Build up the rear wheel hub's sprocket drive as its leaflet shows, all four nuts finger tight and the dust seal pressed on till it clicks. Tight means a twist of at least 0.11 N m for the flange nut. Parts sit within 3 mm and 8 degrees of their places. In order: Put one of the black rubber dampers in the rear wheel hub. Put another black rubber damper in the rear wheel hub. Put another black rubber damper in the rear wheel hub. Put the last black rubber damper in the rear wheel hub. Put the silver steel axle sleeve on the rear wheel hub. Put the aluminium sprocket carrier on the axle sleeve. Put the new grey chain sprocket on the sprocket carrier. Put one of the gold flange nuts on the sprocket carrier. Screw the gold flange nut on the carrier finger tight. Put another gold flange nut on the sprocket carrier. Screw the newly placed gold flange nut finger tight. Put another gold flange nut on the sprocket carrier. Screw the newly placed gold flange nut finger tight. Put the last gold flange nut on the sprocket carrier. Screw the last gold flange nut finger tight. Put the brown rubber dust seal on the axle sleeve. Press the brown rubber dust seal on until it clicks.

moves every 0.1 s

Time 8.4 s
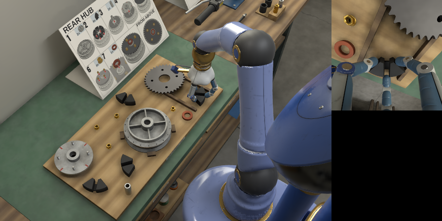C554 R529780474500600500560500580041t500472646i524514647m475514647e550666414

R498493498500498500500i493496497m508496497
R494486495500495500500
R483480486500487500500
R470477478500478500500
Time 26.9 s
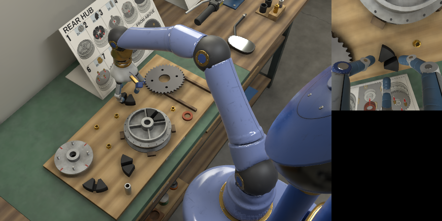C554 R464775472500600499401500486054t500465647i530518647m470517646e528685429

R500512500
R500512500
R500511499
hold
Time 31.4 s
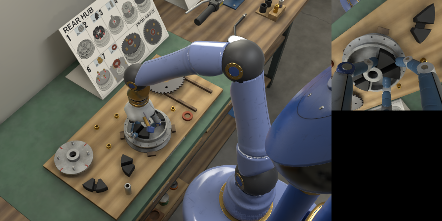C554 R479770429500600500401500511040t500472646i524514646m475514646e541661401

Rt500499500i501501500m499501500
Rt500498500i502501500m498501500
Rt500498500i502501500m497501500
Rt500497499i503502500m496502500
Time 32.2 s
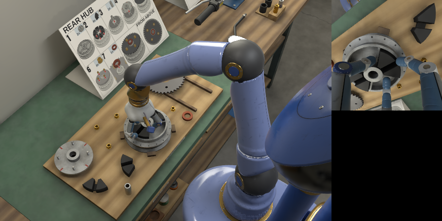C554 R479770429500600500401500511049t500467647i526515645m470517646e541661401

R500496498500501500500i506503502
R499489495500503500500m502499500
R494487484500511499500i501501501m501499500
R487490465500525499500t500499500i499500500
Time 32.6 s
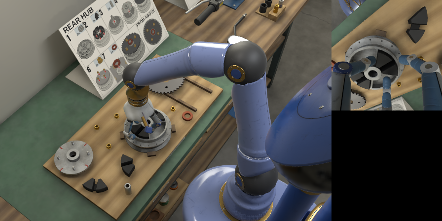C554 R478766425500600500402500519052t500467647i531518647m472516646e541660398

R484500453500534500500m499500500
R484511451500535500500m499501500
R487517461500528500500
R492517477500517500500e489504504
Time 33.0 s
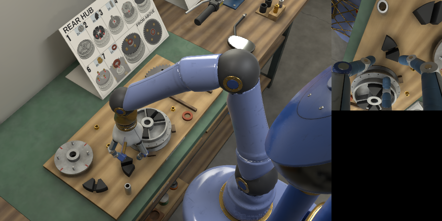C554 R471770406501600501422501563052t500466647i530518647m471517646e536660392

R497512490499508501500e493504506
R499506497
R500501499500500500500
hold
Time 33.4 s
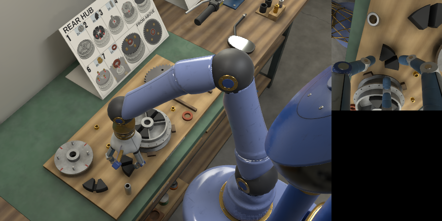C554 R470773403501600500427501568053t500466647i530518647m471517646e534661393

hold
hold
R499505500t500498500i501500500m499501500
R499510500
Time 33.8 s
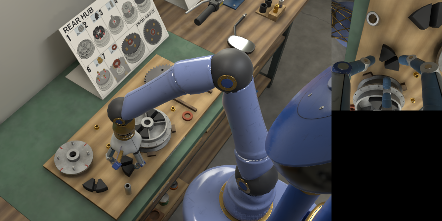C554 R470775403501600500427501568054t500465647i530518647m470517646e533661394

R500512501
R500511501m499500500
R500511500
R500510499
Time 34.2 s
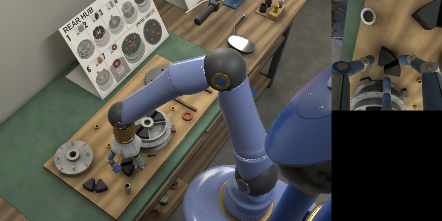C554 R470779403501600500427501568055t500464647i531518647m469518646e531663396

R501506500
hold
R500500500
hold
Rt500503500i497498500m502499500
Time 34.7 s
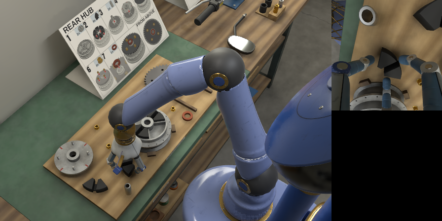C554 R470781403501600500427501568055t500464647i531518647m469518646e530663396

Rt500505500i495497500m504498500
Rt500505500i495497500
Rt500505500i495497499m504498500
Rt500505500i494497499m504498500
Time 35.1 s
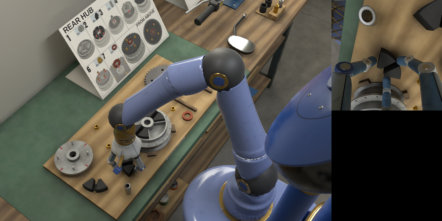C554 R470781403501600500427501568045t500470647i526515647m473516646e530663396

Rt500505500m504498500
Rt500500499i499500500m501499500
Rt500503498i496497498m504498498
R500498500t500505498i493495497m506496498
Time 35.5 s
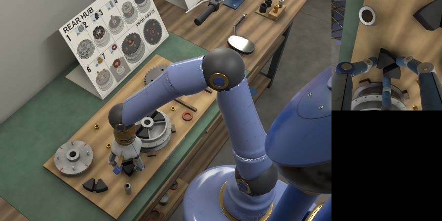C554 R470781403501600500427501568042t500471646i525514647m474515647e530663396

R500493501i493496497m506497498
R501486503500502501500
R503475511499508500500
R504467521499515500500
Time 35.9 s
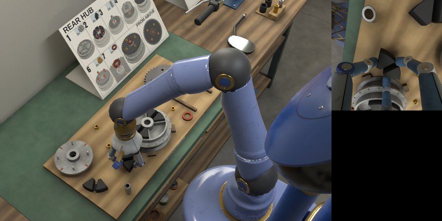C554 R471774406501600500430501572040t500472646i524514646m475514646e534661394

R506466533500523500500i494496498
R508469542500530499500
R509476548500534499500
R509483550500535499500
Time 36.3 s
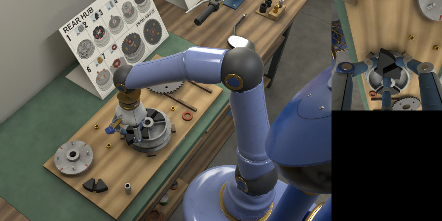C554 R474762420500600499460501592040t500472646i524514646m475514646e539659393

R509494547501533499500
R508505541501529499500
R504511526501519500500
R502513511501508500500
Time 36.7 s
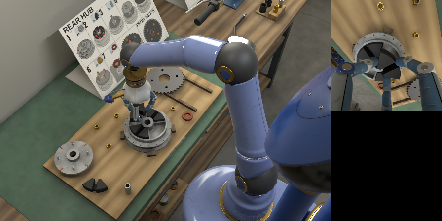C554 R477762440501600499508501600040t500472646i524514646m475514646e537662399

R501508503501502500500
hold
hold
hold
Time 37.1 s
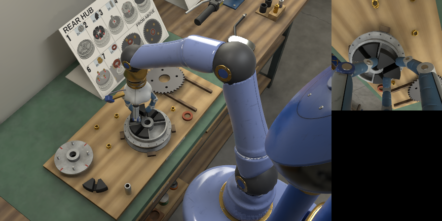C554 R478764441501600499510500599040t500472646i524514646m475514646e536662400

R498503500501501500500
R498507500501502499500
R499509500
R499509500
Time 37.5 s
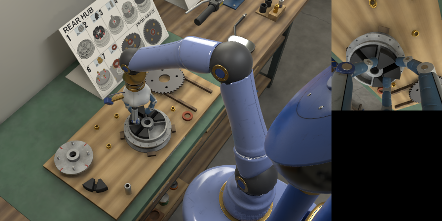C554 R477767441502600500512499599040t500472646i524514646m475514646e535663401

R500505500
hold
hold
Rt500502499i497498499m503499499
Rt500499500i499500500m501500500
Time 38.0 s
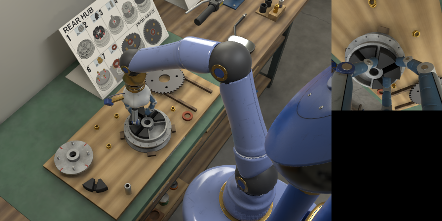C554 R477768441502600500512499599041t500472646i524514646m475514646e534664402

Ri501500500m499500500
Rt500498500i501501500m498501500
Rt500497500i502501500m498501500
Rt500496500i502501500m497501500
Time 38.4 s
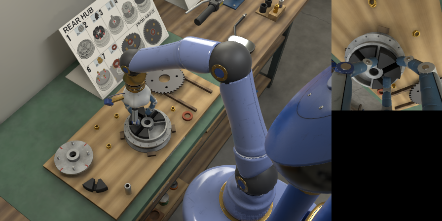C554 R477768441502600500512499599044t500471646i526515647m474515646e534664402

Rt500496501i503501500m497501500
Rt500496501m498501500
hold
Rt500497500
R499498498
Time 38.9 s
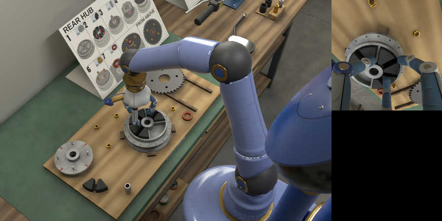C554 R477767441502600500512499599050t500467646i529516647m471517646e534664402

R497495494
R491493484t500501500
R482494470t500501500i500501500
R476497459500499500500
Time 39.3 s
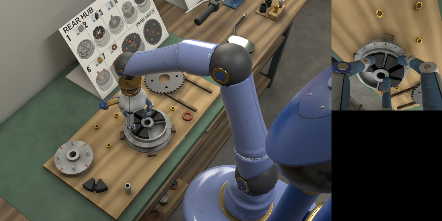C554 R474765436502600501512499599051t500466646i529516647m471517646e533663398

R474500454e492500491
R473501452
R472502451499500501500
R472504451
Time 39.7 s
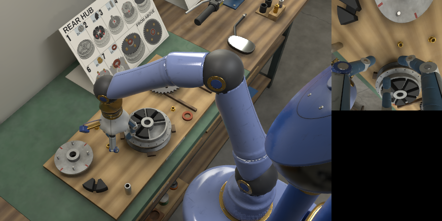C554 R460766412502600501511499599051t500466646i529517647m471517646e528663394

R473506452
R474508454499499501500
R475511457
R481511466
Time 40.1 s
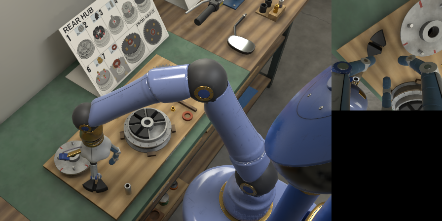C554 R449769392502600500510500599051t500466646i529517647m471517646e519667390

R489511479
R495508491
hold
R500501500500500501500
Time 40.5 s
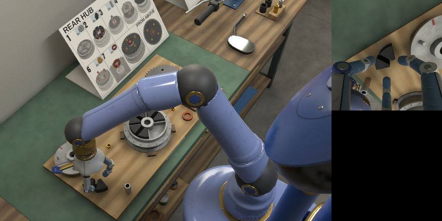C554 R445773386501600500510500599051t500466646i529517647m471517646e515669389

hold
R500499500
hold
hold
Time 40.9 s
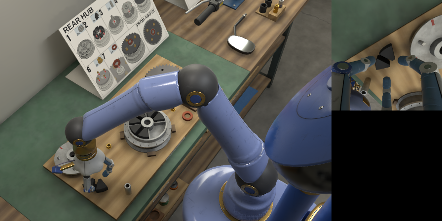C554 R445773386500600500510500599051t500466646i529517647m471517646e515668389

hold
R500499501
hold
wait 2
R500505500t500498500i502501500m498501500
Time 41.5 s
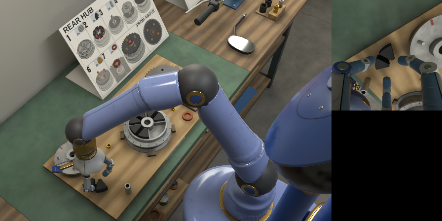C554 R445773387500600500510500599051t500466646i529517647m471517646e515668389

R500511500
R500512500
R500511499
R501511499
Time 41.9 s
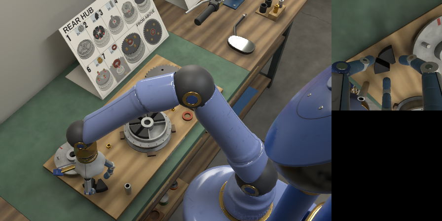C554 R445777387501600500510500599055t500465646i531518647m469518646e513670389

R500510500e496504505
R500506501
hold
hold
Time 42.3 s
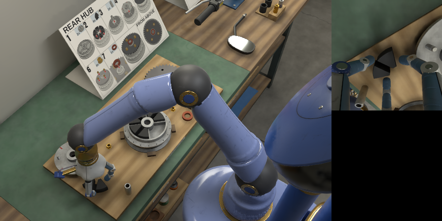C554 R445780387501600500510500599055t500464646i531518647m469518646e512671391

hold
Rt500504500i495497500m504498500
hold
Rt500504500m504498500
Rt500504500i495497499m504498500
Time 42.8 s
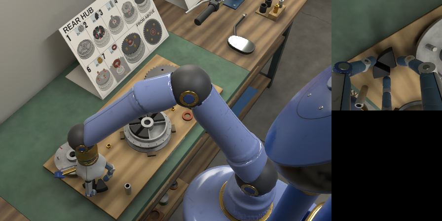C554 R445780387500600500510500599047t500468646i526516647m473516646e512671391

Rt500504500i495497500m504498500
Rt500504500m504498500
Rt500499500i501500500m504498500
Rt500502499i497498498m503498499
Rt500505499i493495497m506496498
Rt500506498
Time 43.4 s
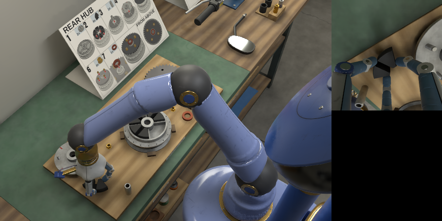C554 R445780387501600500510500599041t500470646i524514646m476514647e512671391

R502497501500499500500m505497498
R505491504500497500500
R513485512500492500500
R524479524500484500500t500505499
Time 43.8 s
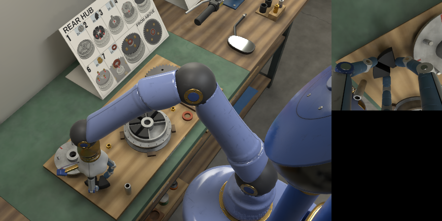C554 R448777389500600500504500600040t500471646i523514646m476514646e516669391

R533477533500478500500
R537477537500475499500
R539478539500474499500
R540479540500474499500
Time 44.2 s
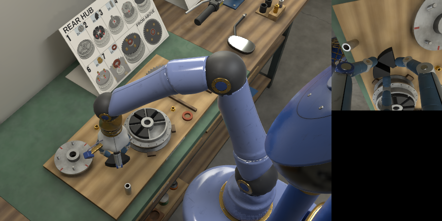C554 R464767405500600500468500595040t500471647i523514646m476514646e532661392

R541481541500473499500
R542484541500472499500
R541489540500473499500
R538495538501475499500
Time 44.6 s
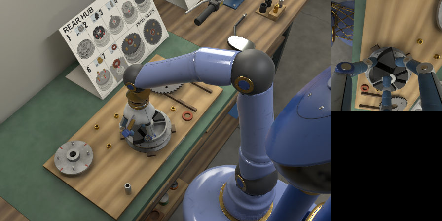C554 R482760422499600500433500574040t500471647i523514646m476514646e545657389

R530503531501480499500
R518509518500488499500
R508509508500495499500
R503504503
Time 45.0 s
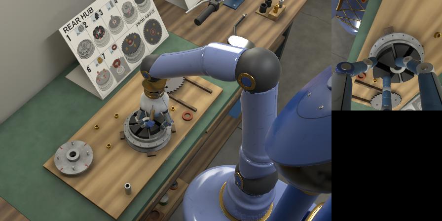C554 R491762431500600499419500559040t500471647i523514646m476514646e547657390

R501501500
hold
hold
hold
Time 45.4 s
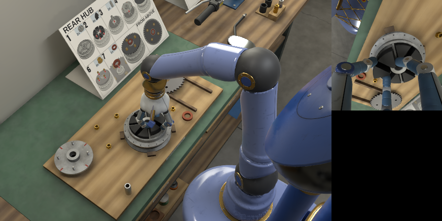C554 R491763431500600500419500559040t500471647i523514646m476514646e547657390

R499504500500500499500
R499508500500500498500
R500509500
R500508500
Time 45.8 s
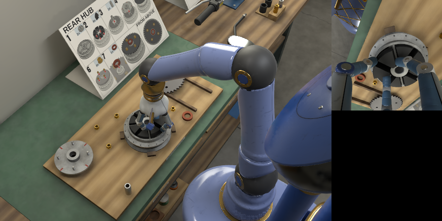C554 R491766431502600500419502559040t500471647i523514646m476514646e545658393

R500505500
hold
hold
Rt500504499i496497499m503497499
Rt500501500i499499500m501499500
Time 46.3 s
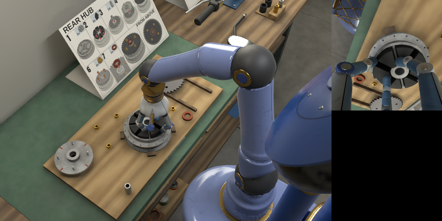C554 R491767431502600500419502559040t500470647i524514647m476514646e545658393

Rt500499500i501500500m499500500
Rt500499500i501501500m499501500
Rt500498500i502501500m498501500
Rt500498500i502501500m498502500
Rt500496500i504502500m496502500
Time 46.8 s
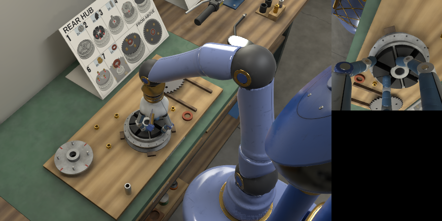C554 R491767431502600500419502559044t500468647i525515647m474515647e545658393

Rt500498500
Ri504503500m498501500
Ri504502500
Ri503502500
